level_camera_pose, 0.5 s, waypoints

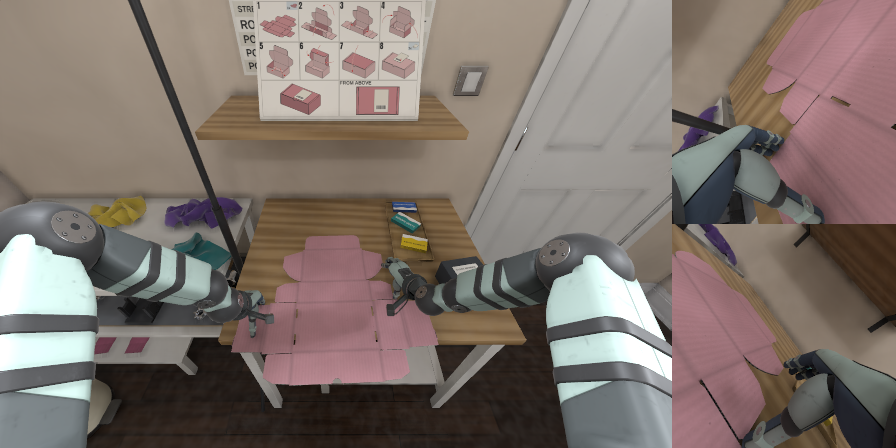R 164 647 463, -10 93 35, -23 -36 90, 81, tips 13 -12 103, 18 89 104, 3 90 105, -11 90 102. L -215 657 348, 0 99 -14, 2 -14 -99, 81, tips 13 10 103, 18 -89 104, 3 -89 105, -11 -90 102. Base. Head 0 42. Camera 1455, 0 67 74, 100 0 0
R541662366490593535477464590081t500500500i500500500m500500500r500500500 L446664337500599486502486401081t500500500i500500500m500500500r500500500 B500500500 E500500

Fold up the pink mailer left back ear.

R541662362490594533478466591081t499502500 L445664335500599486499486401081m501500501
